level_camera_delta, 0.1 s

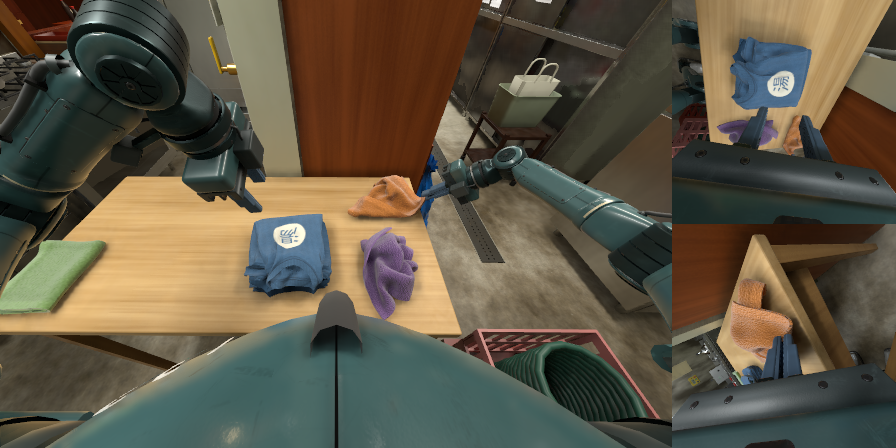R 272 446 506, -65 71 28, 65 70 -29, 2. L -130 237 278, 9 94 34, -3 -34 94, 45. Base. Head 0 49. Camera 1299, 0 75 66, 100 0 0

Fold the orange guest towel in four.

R492474500497504500498 L500500500 B500500500 E500500
